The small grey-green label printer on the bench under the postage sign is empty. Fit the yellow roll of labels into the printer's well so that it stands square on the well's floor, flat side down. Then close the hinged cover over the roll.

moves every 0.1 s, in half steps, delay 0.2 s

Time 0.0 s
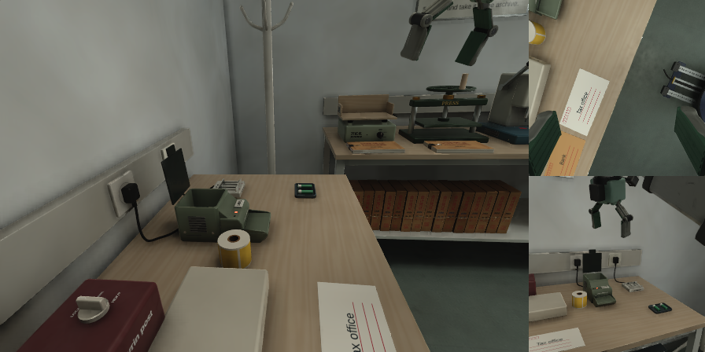C522 R568498359483596522595510529096e601453345

hold
B505500500
B518500500
B535500500
B547500500
B550500499
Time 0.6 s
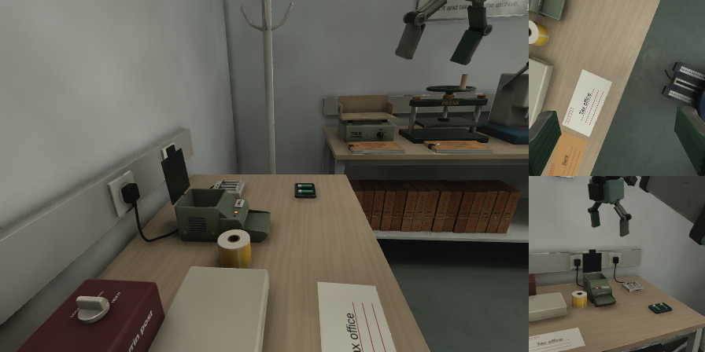C522 R564498359483596522595510529096e598453346

B543500499
B529499500
B512499500
hold
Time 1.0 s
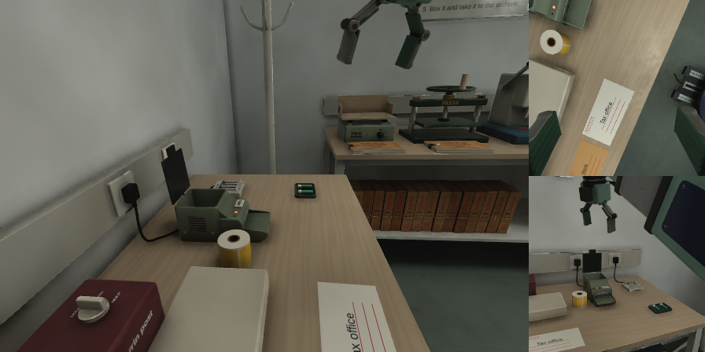C522 R544498361483596522595510529096e579453348

hold
hold
hold
hold
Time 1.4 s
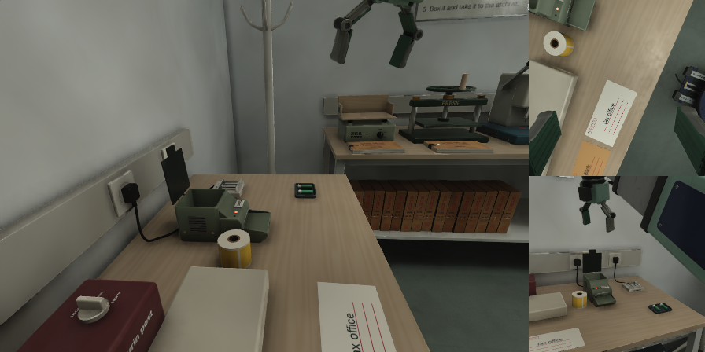C522 R543498362483596522595510529096e576453348

R492510502498514502500
R482524501494528504500
R468540503490548508500
R458552504488564509500
R450562506485576511500
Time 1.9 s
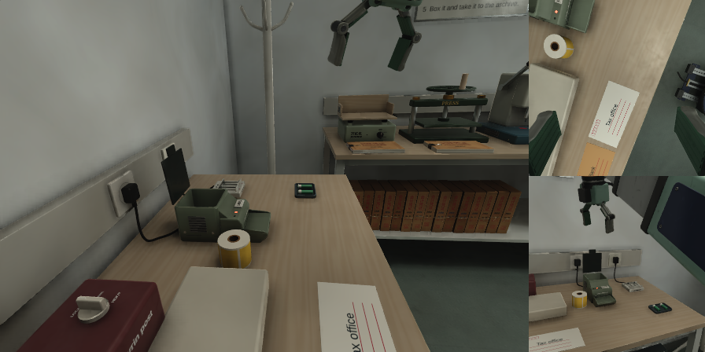C522 R542500362484596522597511523096e574454349

R446566506483582511500
R446568506483584511500
R446568504483584511500
R446568504483584511500
